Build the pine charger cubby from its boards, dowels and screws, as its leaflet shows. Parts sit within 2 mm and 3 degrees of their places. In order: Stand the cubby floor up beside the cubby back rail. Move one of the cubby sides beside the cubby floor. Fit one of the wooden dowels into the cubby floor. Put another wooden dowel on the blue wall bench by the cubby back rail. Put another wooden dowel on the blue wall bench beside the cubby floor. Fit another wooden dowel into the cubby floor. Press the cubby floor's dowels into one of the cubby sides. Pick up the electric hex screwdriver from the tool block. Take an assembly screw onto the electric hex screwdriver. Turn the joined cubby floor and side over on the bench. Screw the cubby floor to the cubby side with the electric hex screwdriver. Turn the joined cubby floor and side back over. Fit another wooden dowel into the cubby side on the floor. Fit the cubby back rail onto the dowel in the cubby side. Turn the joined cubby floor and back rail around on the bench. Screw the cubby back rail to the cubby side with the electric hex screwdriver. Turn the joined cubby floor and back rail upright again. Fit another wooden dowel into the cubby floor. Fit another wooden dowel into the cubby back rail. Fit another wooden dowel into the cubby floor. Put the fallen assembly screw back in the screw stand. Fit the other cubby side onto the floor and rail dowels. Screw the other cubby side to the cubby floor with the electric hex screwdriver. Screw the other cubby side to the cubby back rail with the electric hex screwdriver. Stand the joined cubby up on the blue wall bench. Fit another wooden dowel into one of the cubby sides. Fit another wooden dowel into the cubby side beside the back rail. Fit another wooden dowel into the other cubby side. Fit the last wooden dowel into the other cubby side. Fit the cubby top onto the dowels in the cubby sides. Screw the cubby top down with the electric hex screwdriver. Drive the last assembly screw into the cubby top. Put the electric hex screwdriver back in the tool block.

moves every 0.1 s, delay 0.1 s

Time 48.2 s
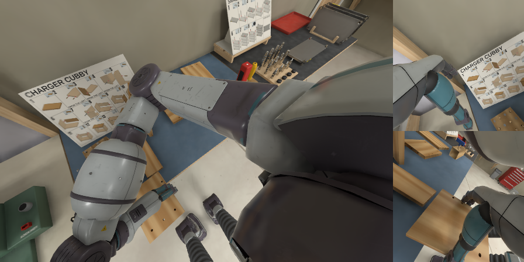C563 R459648247502600505580496560119t521474645i530639648m506639649e465579328 L356572307501600499562499422119t522514652i530370654m506370654e365597207 E461562

R511500505500520500500e517505514
R511499505500520499500e509487516
R510499506501520499500e502471517
R509499506500520500500e506475518
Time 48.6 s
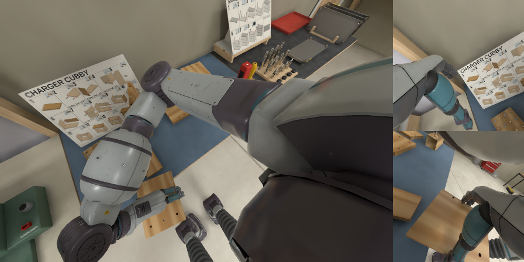C563 R463648249503600505594496534119t521474645i530639648m506639649e472581334 L356572307501600499562499422119t522514652i530370654m506370654e365597207 E461562

R509499506500520500500e515490519
R509499507499520500500e523502519
R510499507499520500500
R510500507500519500500
